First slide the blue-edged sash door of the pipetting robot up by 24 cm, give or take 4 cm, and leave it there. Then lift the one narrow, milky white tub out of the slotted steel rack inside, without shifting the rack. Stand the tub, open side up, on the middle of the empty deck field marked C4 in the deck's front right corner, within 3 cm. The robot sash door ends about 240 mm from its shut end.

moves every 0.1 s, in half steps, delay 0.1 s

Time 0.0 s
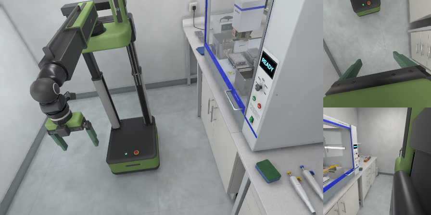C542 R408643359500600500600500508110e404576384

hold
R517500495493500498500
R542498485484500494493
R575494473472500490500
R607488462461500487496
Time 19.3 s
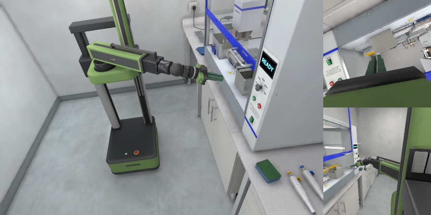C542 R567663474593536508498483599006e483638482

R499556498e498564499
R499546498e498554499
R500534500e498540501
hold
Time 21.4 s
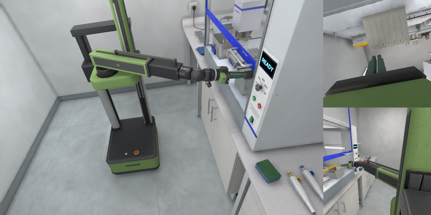C542 R598659476598516509491500600006e510648482

hold
R500500500
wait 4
R520502503500502500500
R539504503501502502500
R558508506
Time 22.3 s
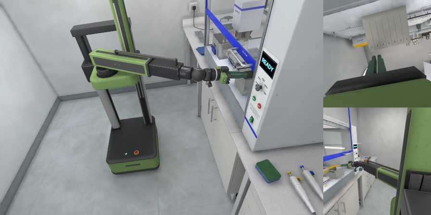C542 R601659476598517508492500600006e512648482

R564510504501500504500
R557512504499500504500
R545512503500500506500
R530516502500500508500
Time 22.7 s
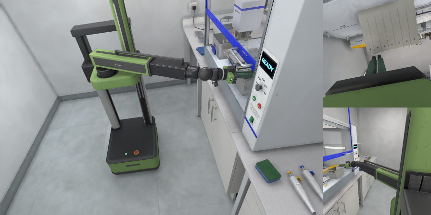C542 R610661477598518508492500600006e521649482

R517518501501500510500
R508520500499500511500
R504518501498500509500
R502514499
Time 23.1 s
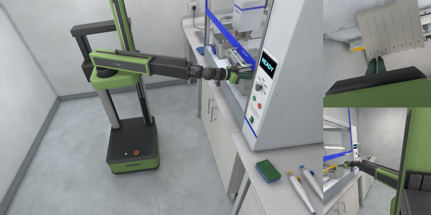C542 R612664477597523508492500600006e524648482

hold
hold
R500502500500500500500
hold
R500500500500500500497
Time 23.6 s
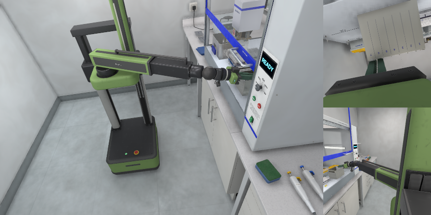C542 R612665477597525508492500600006e525648482

hold
hold
R499500498
hold
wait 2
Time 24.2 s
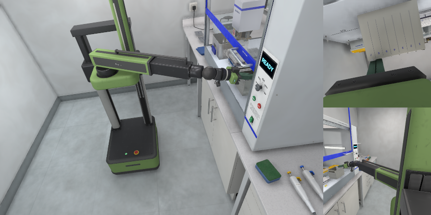C542 R612665477597525508492500600001e525648482

hold
R500490500e500492500
R500474500e500476500
R500454500e500458500
R500436500e498444501
R500426500e498438501
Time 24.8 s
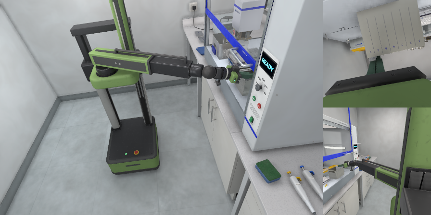C542 R612661477597525508492500600001e524643482

R500424500e498436501
R500432500e500436500
R500450500e502444499
R500470500
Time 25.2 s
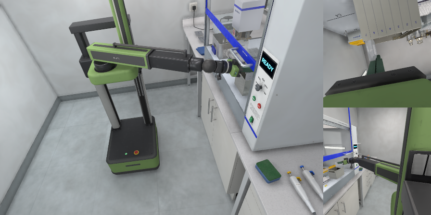C542 R612650477597524508492500600001e524633482

hold
hold
hold
R510500484
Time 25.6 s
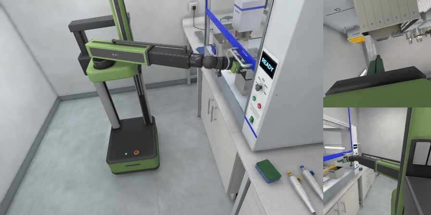C542 R612648477597525508492500600001e525631482

R522500470500498500500
R536500454500496500500
R542500446
R545500441500494500500
